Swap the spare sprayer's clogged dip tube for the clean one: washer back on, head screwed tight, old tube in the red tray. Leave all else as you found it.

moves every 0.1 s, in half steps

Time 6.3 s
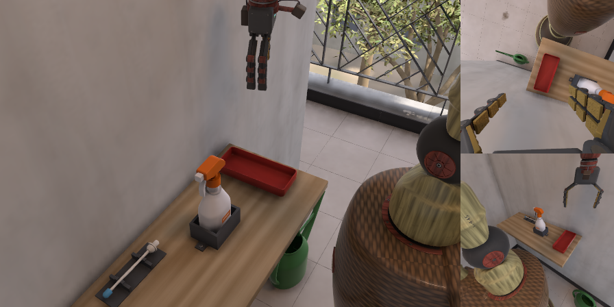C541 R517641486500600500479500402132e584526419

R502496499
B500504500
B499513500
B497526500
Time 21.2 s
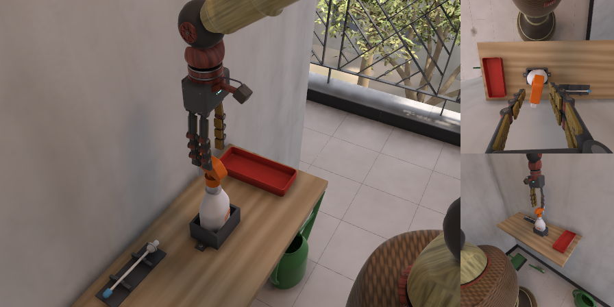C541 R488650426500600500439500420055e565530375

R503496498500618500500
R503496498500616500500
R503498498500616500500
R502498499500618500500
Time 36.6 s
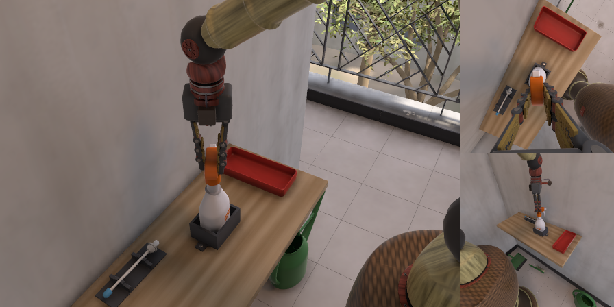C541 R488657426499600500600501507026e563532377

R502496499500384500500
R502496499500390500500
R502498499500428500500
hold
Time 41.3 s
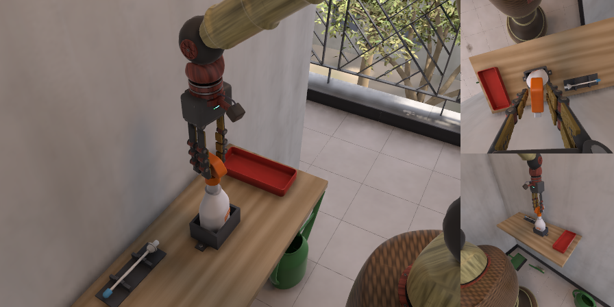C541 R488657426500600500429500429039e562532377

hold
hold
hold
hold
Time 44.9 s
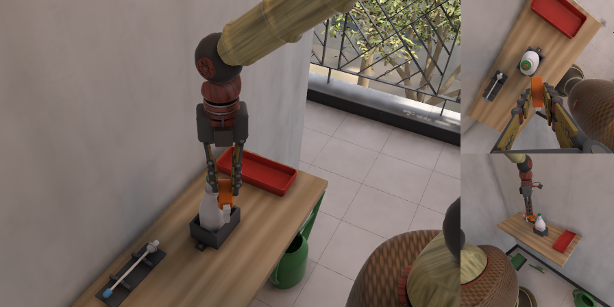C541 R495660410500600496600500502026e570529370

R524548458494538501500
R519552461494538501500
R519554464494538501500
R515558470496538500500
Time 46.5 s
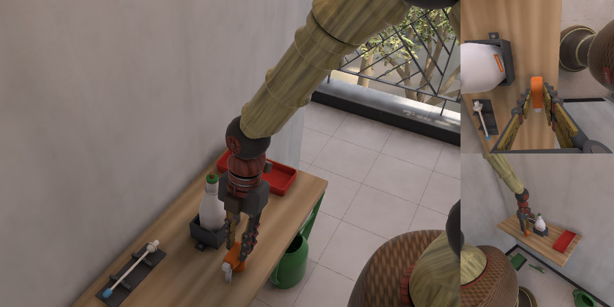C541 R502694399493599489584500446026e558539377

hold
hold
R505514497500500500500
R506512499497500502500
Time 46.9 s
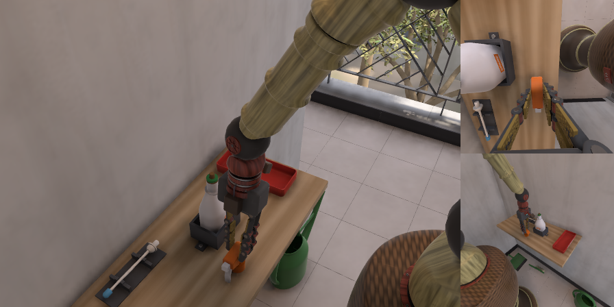C541 R502694399492599489584500446026e558539377

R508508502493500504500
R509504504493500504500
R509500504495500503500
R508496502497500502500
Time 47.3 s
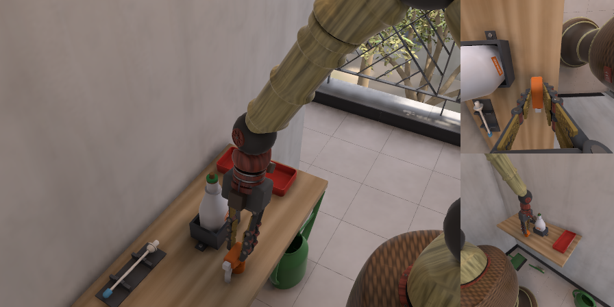C541 R502695400489598483584500445026e559540379

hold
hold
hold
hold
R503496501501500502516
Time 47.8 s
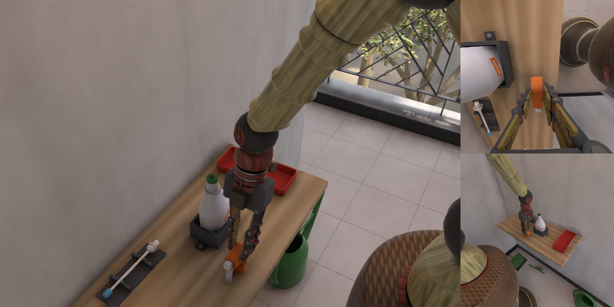C541 R503695400488598482584500445026e560540379

hold
hold
hold
hold
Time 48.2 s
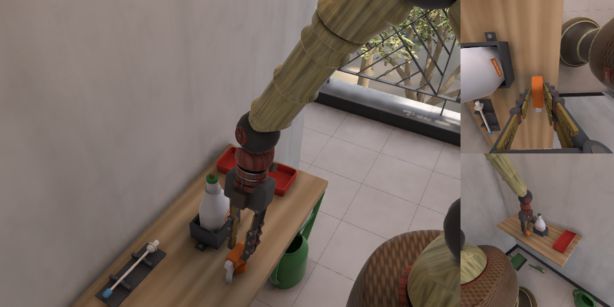C541 R503695400488598483584501445034e560540379

hold
hold
hold
R502494499
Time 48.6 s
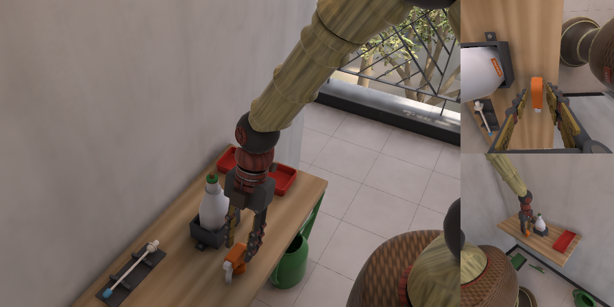C541 R503695400488598483584501445042e560540379

R502480499
R502462499500500500494
R501434502
R498412508501500497500
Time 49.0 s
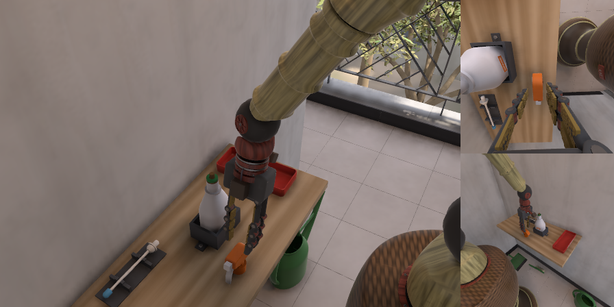C541 R503686400488598483584501445041e564537376

R488398523506500494500
R478398538511498491500
R467406556515498489500
R460416567515498489500
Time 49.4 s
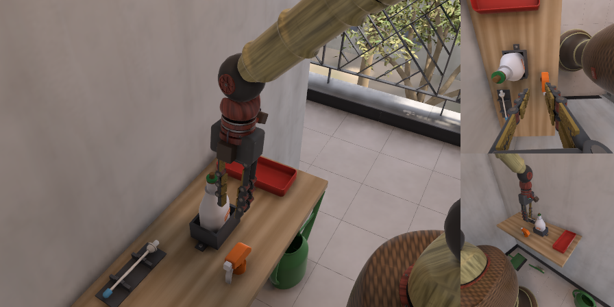C541 R498667409493599490584500446036e570531371

R459426572515500489500
R460434571514500492500
R466448561512500493500
R472466551509500495500
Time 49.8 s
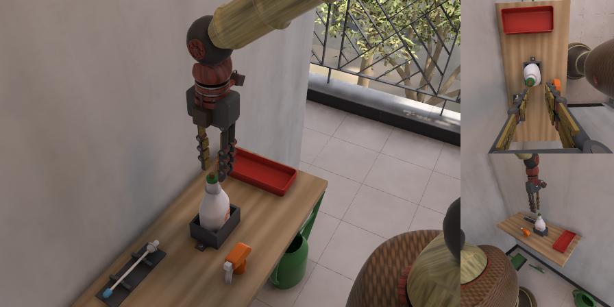C541 R489655422499600498584500446036e566530374

R481488534
R489504520
R497506506
hold
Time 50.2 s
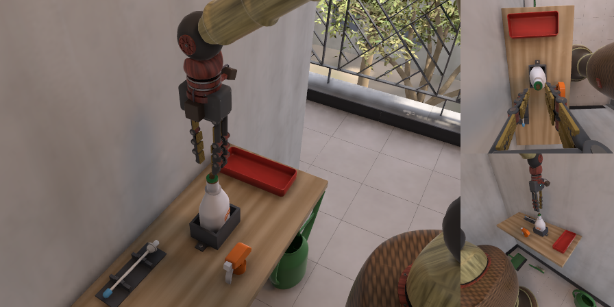C541 R487656426500600499584500446036e563532377

hold
hold
R502498499
hold
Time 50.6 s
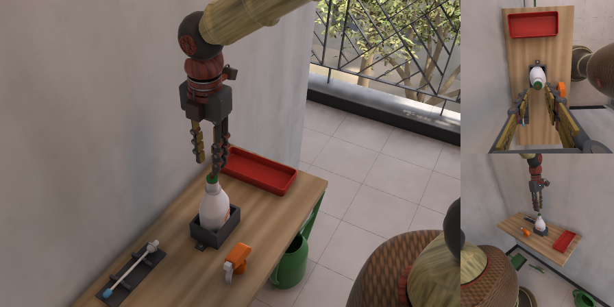C541 R487655426500600500584500446036e563532377

hold
R502508499
R503522498
R504536500502498499500
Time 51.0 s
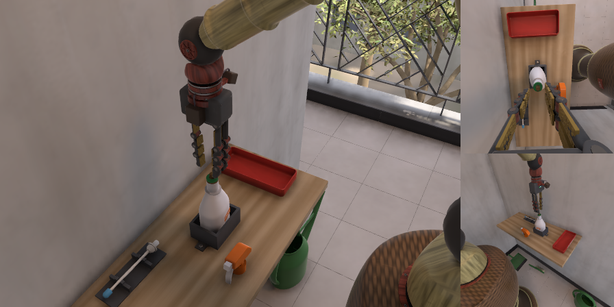C541 R487659426500600500584500446036e562532377

R504540500
R504536500
R503524498
R503508498
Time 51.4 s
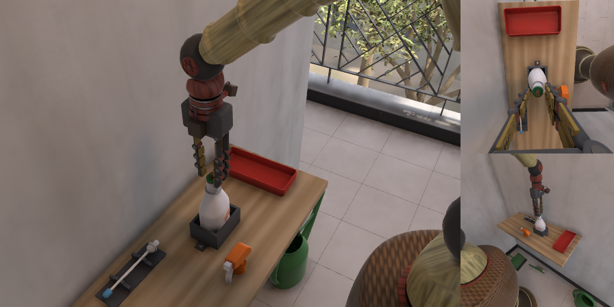C541 R487666426500600500585500447036e559534379

R503500498
hold
R502496499500500500486
hold
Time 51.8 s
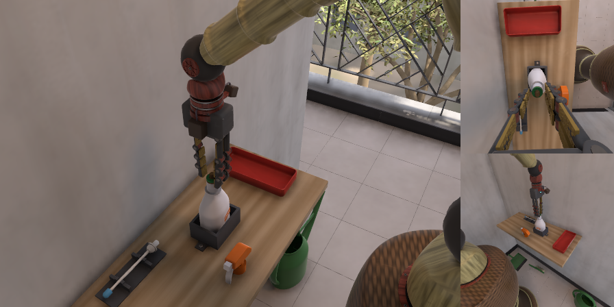C541 R488666426500600500585500447036e559535379

hold
hold
hold
hold
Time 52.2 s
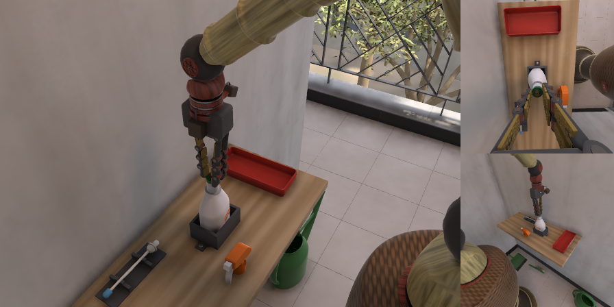C541 R487666426500600500585500447024e559535379

hold
hold
R503482498
R510464497
R524452493
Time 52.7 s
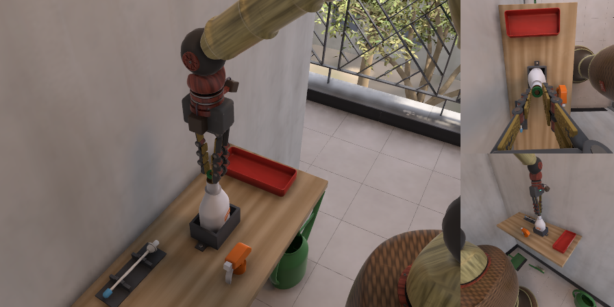C541 R488661426500600501585500447024e561533378

R544454488
R569476483
R586504481
R592538479
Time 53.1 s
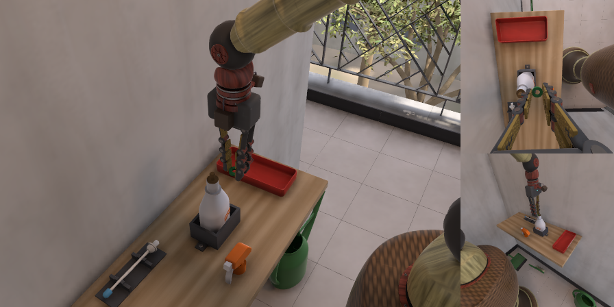C541 R502659423500600501585501447024e571529372

R584560482
R564584486
R542598492
R521606497
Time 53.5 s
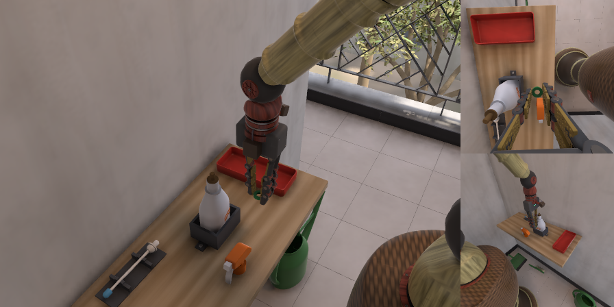C541 R514677420500600500585500447024e572531374

R508608498
R502606499
R502600499
R502586499
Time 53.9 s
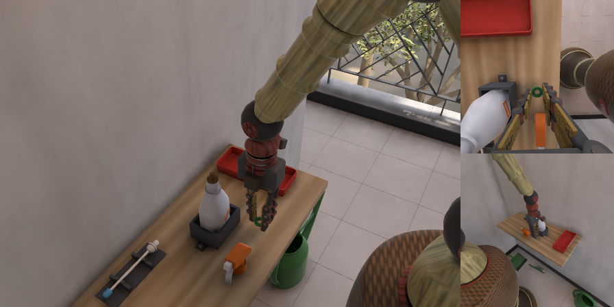C541 R514699420501600500585499447024e560540384

R502568499
R502548499
R503532498
R500514500
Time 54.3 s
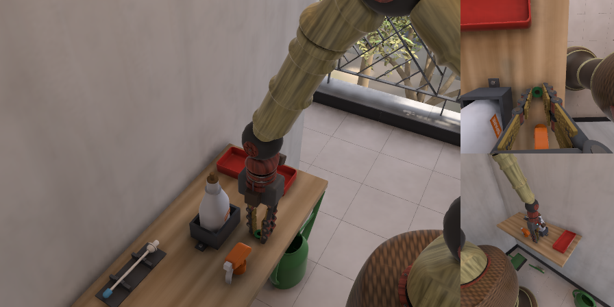C541 R515708421500600500585500447024e554546389

hold
hold
R502498499500500500510
hold
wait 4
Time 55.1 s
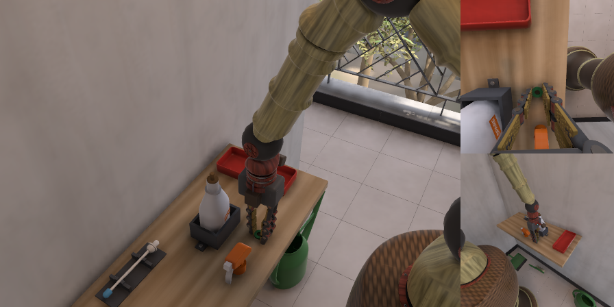C541 R515709421500600500585500447024e554547389

hold
hold
hold
hold
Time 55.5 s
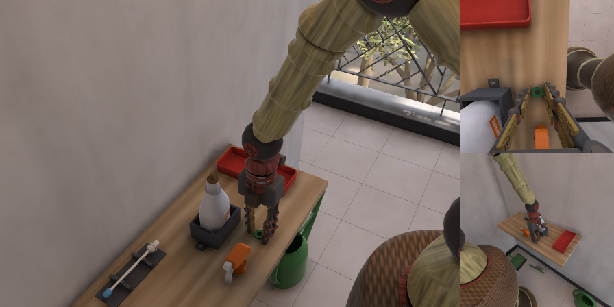C541 R514709421500600500585500447034e554547389

R501490497
R501476497
R502452499502502499492
R502426499503502498500
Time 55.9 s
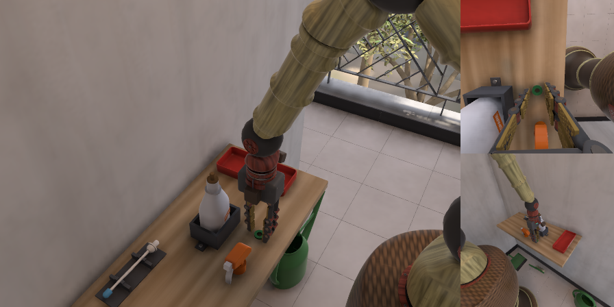C541 R515705420501600500585500447034e556544387

R502406499507504496500
R503396498512508493500
R502392499516512488500
R500390500519514485500
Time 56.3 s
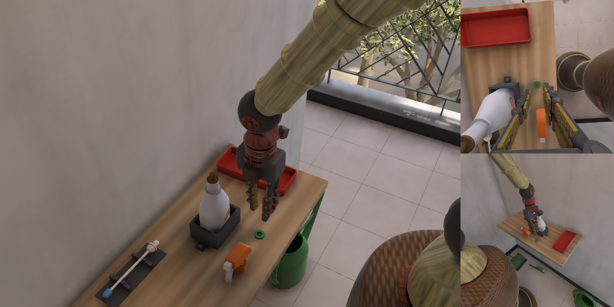C541 R515685420505600508582501443026e566535376

R491392501519516485500
R476396502517516486500
R453410502516514484500
R428432502518514483500
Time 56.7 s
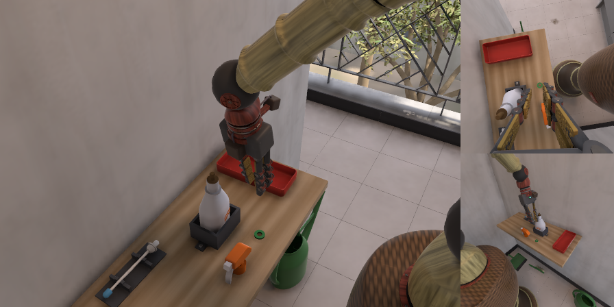C541 R510664421516597520576501435026e570530369

R410456503518514483500
R404472502516514484500
R413480502511510487500
R427486501508508493500
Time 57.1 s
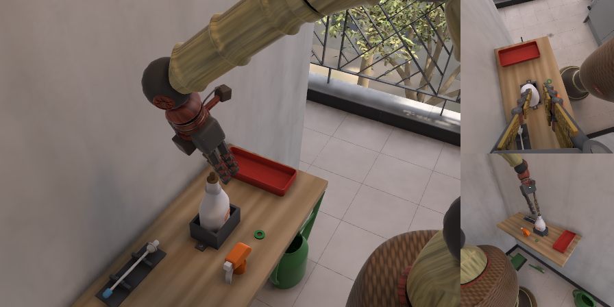C541 R491658421529592528570500428026e554535371

R447488500505504497500
R463490500
R479494500
hold
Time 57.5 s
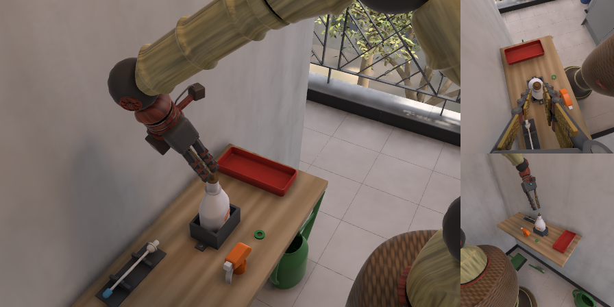C541 R482656421531590529568500427026e546538372

R500498500
hold
hold
R505508504
R509520508
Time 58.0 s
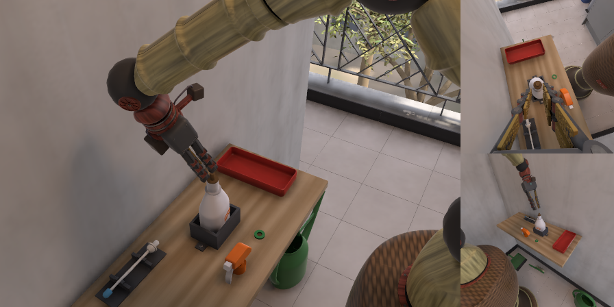C541 R482657421531591529568500427026e546538372

R514532513
R516536512
R515530510
R511520507500502500500
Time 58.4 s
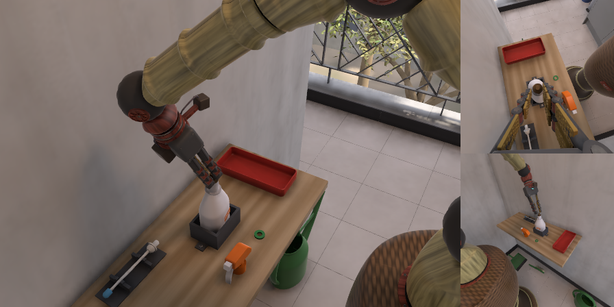C541 R485664423531590529568500427026e545540374

R506508503
hold
hold
R503496501500500500482
hold
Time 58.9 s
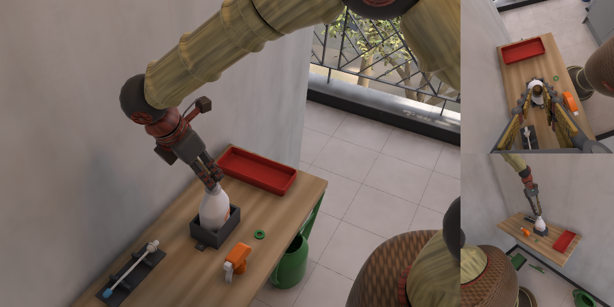C541 R485665424531590529568500426026e544541374

hold
hold
hold
hold
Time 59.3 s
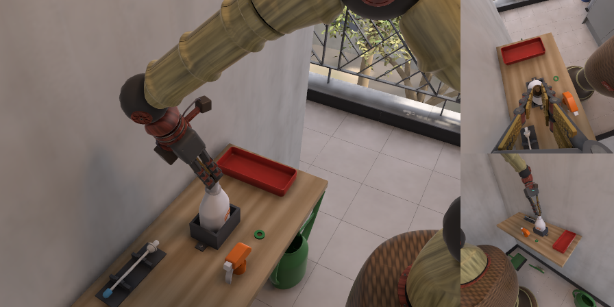C541 R485665424531590529568500426016e544541374

hold
hold
hold
hold
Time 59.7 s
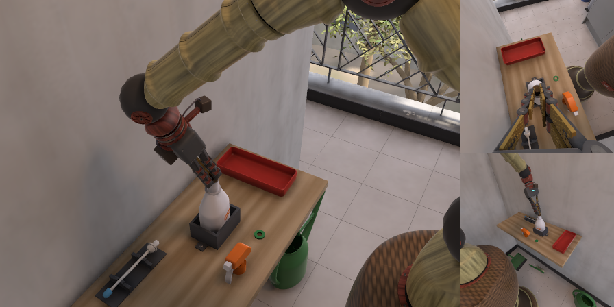C541 R485665424531590529568500426011e544541374

hold
hold
R502482499
R502464499
R502438499
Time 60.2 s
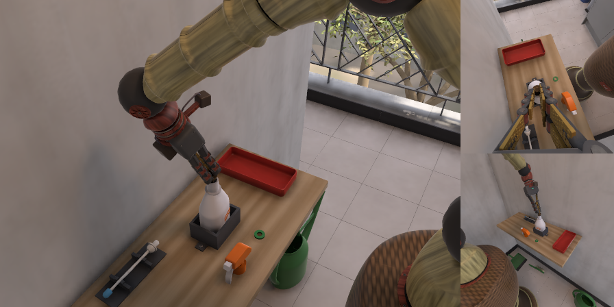C541 R485661424531590529568500426011e545540374

R504420500
R503402501
R503396501
R502396499
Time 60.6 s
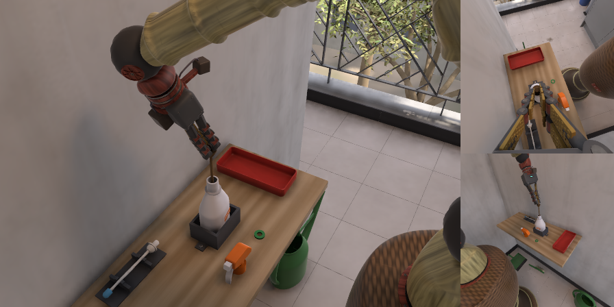C541 R485642424531591529568500427011e552534371

R502402499
R502416499
R503432501
R503452501
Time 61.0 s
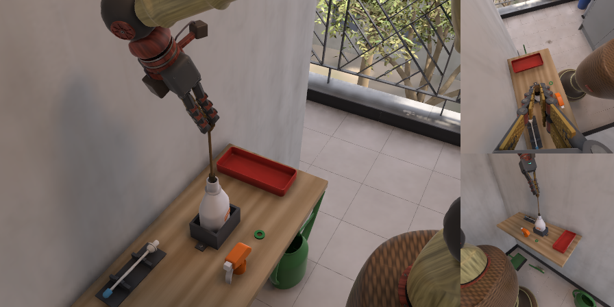C541 R485626424531591529568500427011e557530369

R503466501
R503480501
hold
hold
hold
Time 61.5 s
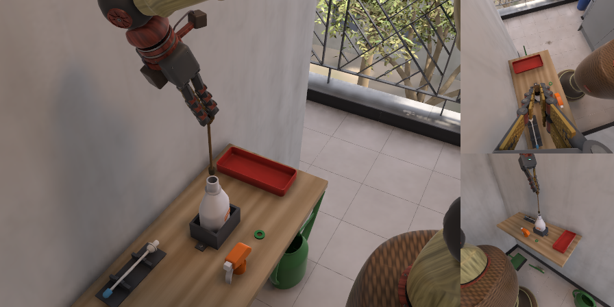C541 R485623424531590529568500427011e558530369

hold
R506484506
R507474517498502501500
R515478538495506507500
R523498560491512512500
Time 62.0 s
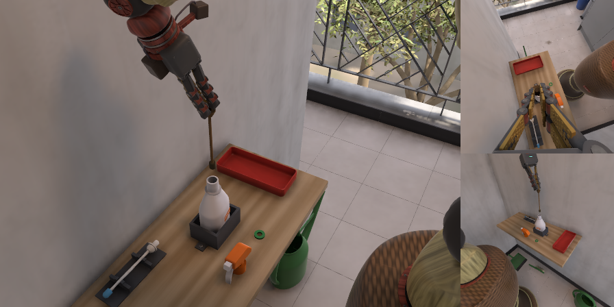C541 R486620427530591527567500425011e560529370

R536514574485520518500
R541524576482526522500
R548528567484526525500
R549530557485526527500
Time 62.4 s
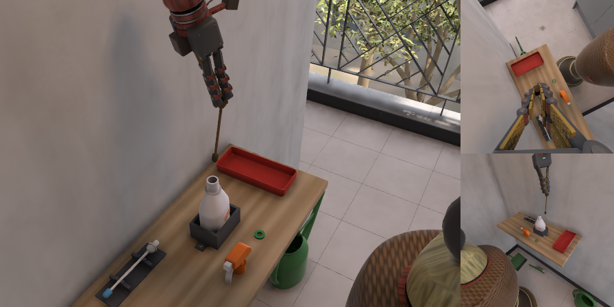C541 R493625442520597512554499416011e564529377

R550532547487526526500
R550534543488528528500
R550538538488528528500
R550540536491526528500
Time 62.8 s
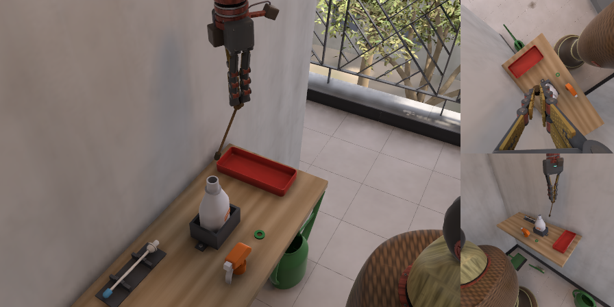C541 R503633452502600500536499407011e571529380

R550542531491526528500
R550542527494528529500
R550544522496528530500
R548548516496526530500
